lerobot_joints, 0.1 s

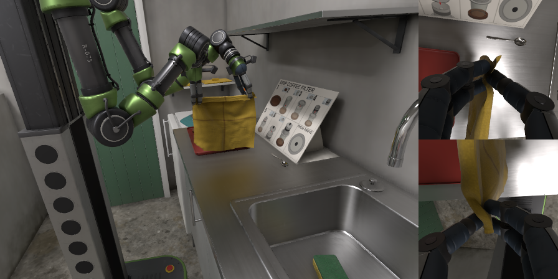R joints -28 -2 131 47 -96 134, 361 47 261, 1 24 -97, 5 -97 -24, 0, tips 0 -9 145, 12 4 147, -12 3 147. L joints -8 12 114 41 -92 111, 575 68 260, 35 -10 -93, 7 -99 14, 0, tips 0 6 146, 12 -7 147, -12 -6 148. Torso joints 816. Base. Camera 289 -860 453, 12 92 -36, 99 -15 -6
{"right_j1.pos": -27.5, "right_j2.pos": -1.7, "right_j3.pos": 131.3, "right_j4.pos": 46.8, "right_j5.pos": -95.7, "right_j6.pos": 134.1, "right_grip.pos": 0, "right_thumb_x.pos": 0.0, "right_thumb_y.pos": -8.7, "right_thumb_z.pos": 145.2, "right_index_x.pos": 11.5, "right_index_y.pos": 3.8, "right_index_z.pos": 146.8, "right_middle_x.pos": -11.5, "right_middle_y.pos": 3.2, "right_middle_z.pos": 147.2, "left_j1.pos": -8.3, "left_j2.pos": 11.8, "left_j3.pos": 114.2, "left_j4.pos": 41.5, "left_j5.pos": -91.7, "left_j6.pos": 110.6, "left_grip.pos": 0, "left_thumb_x.pos": 0.0, "left_thumb_y.pos": 5.8, "left_thumb_z.pos": 146.5, "left_index_x.pos": 11.5, "left_index_y.pos": -6.6, "left_index_z.pos": 147.3, "left_middle_x.pos": -11.5, "left_middle_y.pos": -5.8, "left_middle_z.pos": 147.6, "t1.pos": 815.9, "forward.pos": 0.0, "left.pos": 0.0, "turn_left.pos": 0.0}

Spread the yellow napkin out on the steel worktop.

{"right_j1.pos": -27.5, "right_j2.pos": -1.7, "right_j3.pos": 131.3, "right_j4.pos": 46.8, "right_j5.pos": -95.7, "right_j6.pos": 134.2, "right_grip.pos": 0, "right_thumb_x.pos": 0.0, "right_thumb_y.pos": 1.3, "right_thumb_z.pos": 141.1, "right_index_x.pos": 11.5, "right_index_y.pos": -4.2, "right_index_z.pos": 143.5, "right_middle_x.pos": -11.5, "right_middle_y.pos": -5.9, "right_middle_z.pos": 143.1, "left_j1.pos": -8.3, "left_j2.pos": 11.8, "left_j3.pos": 114.2, "left_j4.pos": 41.5, "left_j5.pos": -91.6, "left_j6.pos": 110.6, "left_grip.pos": 0, "left_thumb_x.pos": 0.0, "left_thumb_y.pos": -8.0, "left_thumb_z.pos": 140.0, "left_index_x.pos": 11.5, "left_index_y.pos": 3.7, "left_index_z.pos": 142.9, "left_middle_x.pos": -11.5, "left_middle_y.pos": 5.2, "left_middle_z.pos": 142.7, "t1.pos": 815.9, "forward.pos": 0.0, "left.pos": 0.1, "turn_left.pos": 0.0}
